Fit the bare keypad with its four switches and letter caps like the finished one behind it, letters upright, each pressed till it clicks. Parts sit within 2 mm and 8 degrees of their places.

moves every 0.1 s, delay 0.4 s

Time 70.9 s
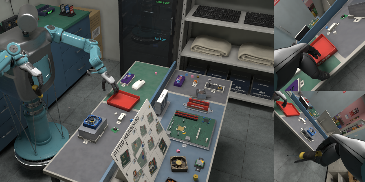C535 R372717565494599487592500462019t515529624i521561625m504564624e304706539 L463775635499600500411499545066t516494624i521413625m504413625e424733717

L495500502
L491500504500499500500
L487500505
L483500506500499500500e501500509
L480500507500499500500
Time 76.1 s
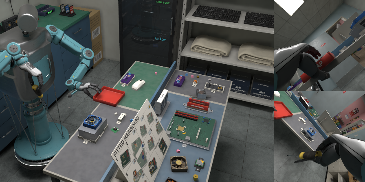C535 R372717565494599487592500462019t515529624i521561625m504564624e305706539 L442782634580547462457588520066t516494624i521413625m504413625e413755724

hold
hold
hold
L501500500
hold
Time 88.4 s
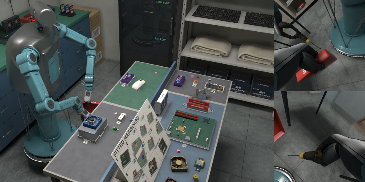C535 R415857655477596517594526480019t515528624i521561625m503563624e372772593 L411859714502595531507469595001t516464624i522449625m505449625e411753770

B524528580
B524528579
B523527577
B522525574
Lt503479491i498509496 B521523569
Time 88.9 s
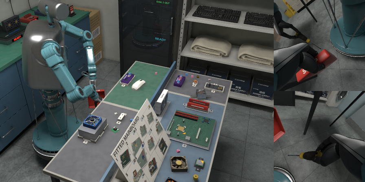C535 R433857694473596510596526506019t515528624i521561625m503563624e412772626 L413859749494595530481469593001t516464624i522449625m505449625e396753807

Rt503538483m501491497 B520522564
B518520559
B516518553
B514516546
B512513538
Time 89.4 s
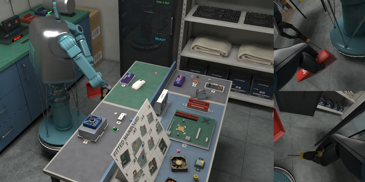C535 R439857743471596501589526536019t515528624i521561625m503563624e439772668 L403859789485595527453469582000t516464624i522449625m505449625e372753836

B510510531
B507507522
B504504514
hold
B501499503
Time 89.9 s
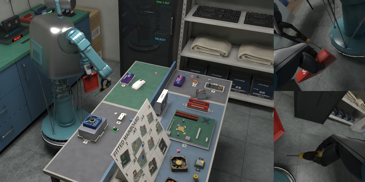C535 R436857771472596496581526552019t514528624i521561625m503564624e450772699 L392859810480595523438469573000t516464623i520449625m505449625e351753851

B503497507
B505494514
B507492520
B509489525
B511487530
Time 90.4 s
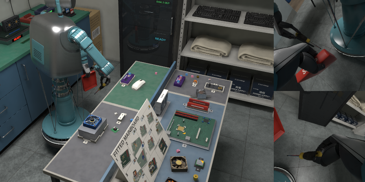C535 R434857780472596494578526557019t514528624i521561625m503564624e452772707 L387859816479595522434469569000t516464623i520449625m505449625e346753854

Rm501489496 B513485536
B515483541
B516481545
B518479550
B520477555
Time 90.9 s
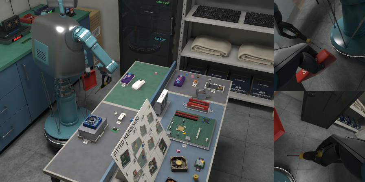C535 R437857786473596492573526563019t514528624i521561625m503564624e460772715 L387859818477595520429469563000t516464623i520449625m505449625e343753853

B522475559
B523474562
B524473566
B526472570
B527470573
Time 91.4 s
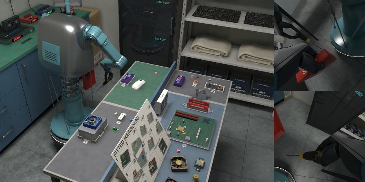C535 R441857800474596487560526575019t514528624i521561625m504564624e477772734 L386859823474595516418469549000t516464623i520449625m505449625e337753849

B528469576
B529468578
B530467580
B530467581
B531467582
